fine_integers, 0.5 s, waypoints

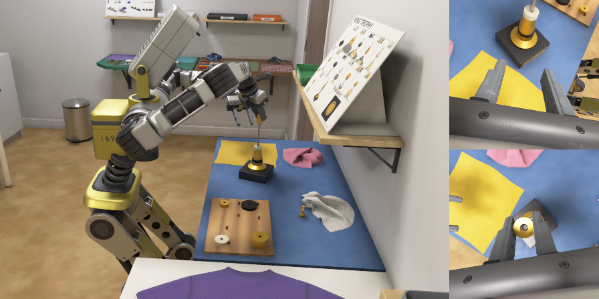R 447 129 253, 40 30 -87, 60 -80 0, 22. L 400 274 174, 23 -73 -64, -96 -29 0, 47. Base. Camera 284 -1310 751, 2 91 -41, 100 -1 2
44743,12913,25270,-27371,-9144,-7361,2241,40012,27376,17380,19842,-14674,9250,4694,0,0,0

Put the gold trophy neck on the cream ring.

44763,12916,23949,-27378,-9142,-7364,1587,40009,27374,17381,19840,-14673,9255,4694,-4,-1,-1
